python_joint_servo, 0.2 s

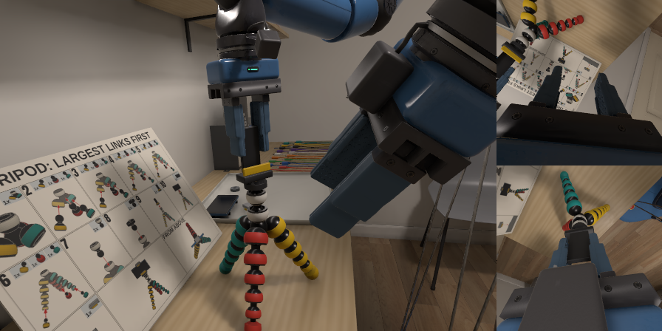R joints -36 47 52 0 -99 97, 571 142 1076, -1 0 -100, -88 -48 0, 31. L joints 35 8 104 38 -98 -34, 513 353 1071, 49 -41 -77, 26 91 -32, 50. Torso joints 845. Base. Camera 589 593 1167, -3 -96 -26, -100 5 -8
right.servo_j([-0.627, 0.815, 0.910, 0.008, -1.729, 1.694])
right.gripper.move(0.031)
left.servo_j([0.615, 0.142, 1.820, 0.671, -1.709, -0.599])
left.gripper.move(0.050)
torso.move(0.845)
base.move(0.000, 0.000, 0.000)

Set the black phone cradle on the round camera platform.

right.servo_j([-0.626, 0.796, 0.938, 0.017, -1.731, 2.209])
right.gripper.move(0.001)
left.servo_j([0.614, 0.144, 1.817, 0.671, -1.708, -0.599])
